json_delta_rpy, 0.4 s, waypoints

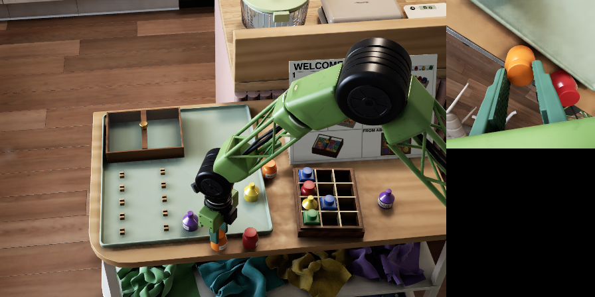R 829 158 48, -1 0 -100, -8 -100 0, 30. Base. Camera 333 1046 1436, 33 -61 -72, -88 -48 0

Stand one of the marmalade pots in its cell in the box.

{"arm": {"position": {"x": -6.5, "y": -32.3, "z": 77.2}, "rotation": {"roll": 0.0, "pitch": -0.1, "yaw": 0.0}, "grip": 0.00}, "base": {"forward": 0.2, "left": 0.0, "turn_left": 0.0}}
